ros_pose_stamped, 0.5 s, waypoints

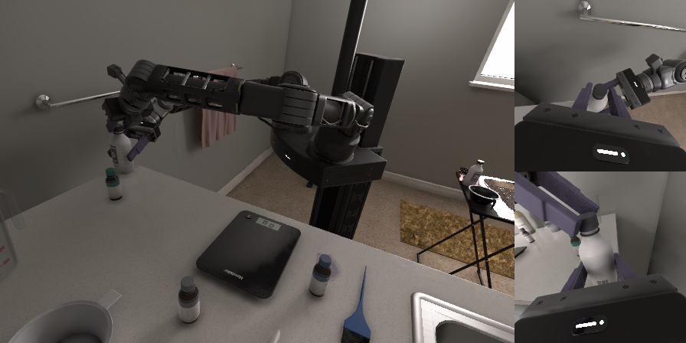R 741 11 59, 52 78 -34, 83 -56 0, 56. L 735 14 154, 35 -68 -64, -89 -46 0, 36. Camera 629 865 456, -33 -81 -48, -94 34 8
right_pose: {position: {x: 0.7406, y: 0.0109, z: 0.0595}, orientation: {x: -0.723, y: -0.386, z: -0.505, w: 0.270}}
right_gripper: {position: 0.0555}
left_pose: {position: {x: 0.7349, y: 0.0139, z: 0.1541}, orientation: {x: 0.773, y: -0.472, z: 0.362, w: 0.219}}
left_gripper: {position: 0.0362}

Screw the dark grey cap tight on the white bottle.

right_pose: {position: {x: 0.7399, y: 0.0112, z: 0.0593}, orientation: {x: -0.722, y: -0.386, z: -0.506, w: 0.270}}
right_gripper: {position: 0.0459}
left_pose: {position: {x: 0.7335, y: 0.0112, z: 0.1543}, orientation: {x: 0.870, y: -0.254, z: 0.406, w: 0.118}}
left_gripper: {position: 0.0414}
